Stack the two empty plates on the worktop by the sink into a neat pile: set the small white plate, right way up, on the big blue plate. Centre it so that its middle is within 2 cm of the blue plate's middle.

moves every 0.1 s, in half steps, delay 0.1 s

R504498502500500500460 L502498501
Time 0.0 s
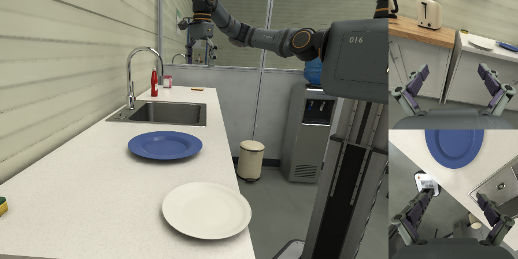C519 R504515474500600500433500574106e551483535 L602581307400509503501476597106e706551367

R507510490496504500460
R510526467489510500460e490528493
R515548439481518498460e475578483
R520566413476526496460e474598474
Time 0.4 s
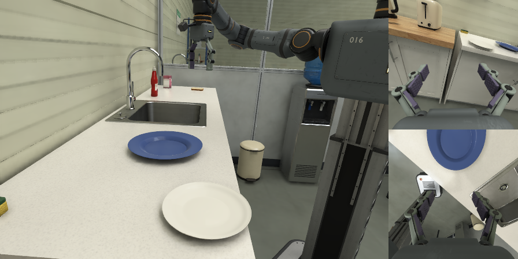C519 R505517471500600497435502576079e550485535 L603581307400509503501476597106e706551367

R526576396471532496460e473620462
R528578386469536495468e478626456
R528578384467536495500e488624447
R529576382467536495500e497630442
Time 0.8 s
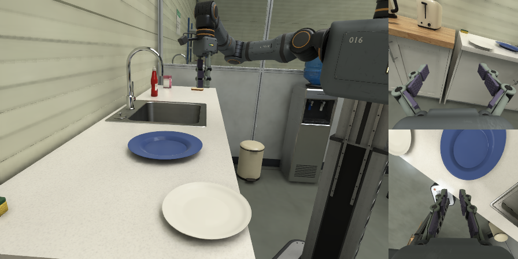C519 R508530454501598482450516585025e546502530 L602581307400509503501476597106e706551367

R529576382467536495500
R528574384467538495500
R528572386466538492500
R529572388466538492500
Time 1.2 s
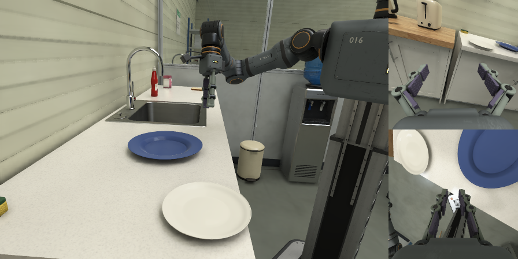C519 R512543434498594465469533589025e546523520 L602581307400509503501476597106e706551367

R529570393466538492500
R529568397466538494500
R527566403466538494500
R527564407467538495500
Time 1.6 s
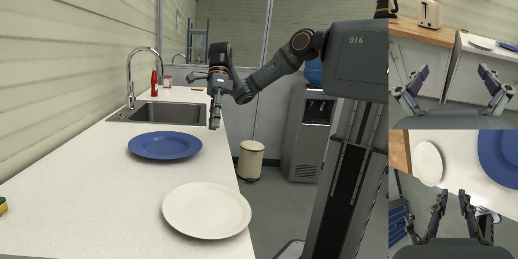C519 R517554416493586449490550586025e554543509 L602581306400509503501476597106e706551367

R523564412468538493500
R521562416470540494500
R517560425472538494500
R514556436476536496500
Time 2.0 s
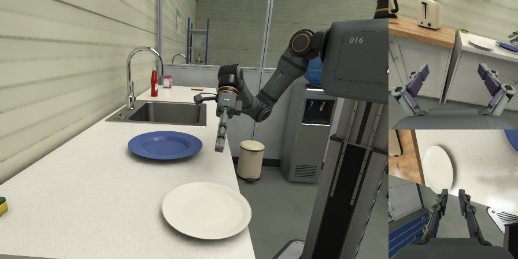C519 R520565401484576437510565576025e570559496 L603581306400509503501476597106e706551367

R508548451479530498500
R502540464484526497500
R501528478489518500500
R500514489
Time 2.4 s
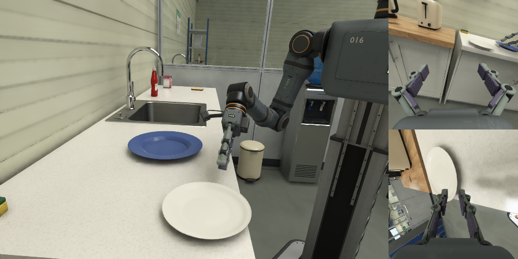C519 R522573393475569432524572565025e587566486 L603581306400509503501476597106e706551367

hold
hold
hold
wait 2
R500498504
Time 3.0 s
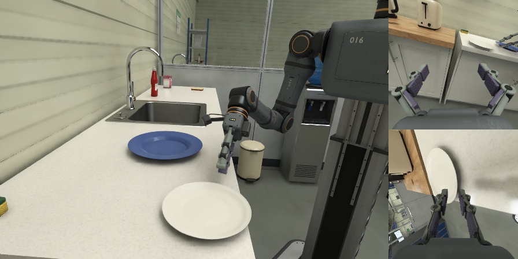C519 R522574392472568432525573563025e590566484 L603581306400509503501476597106e706551367

hold
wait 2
R499500502
R498514495
R496530485498500499500
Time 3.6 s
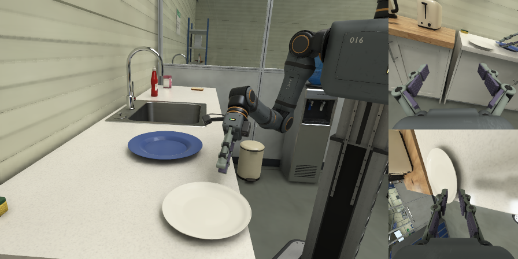C519 R521574392472568432525573563025e590566484 L603581306400509503501476597106e706551367

R492542477
R489542471
R487534470
R487522468
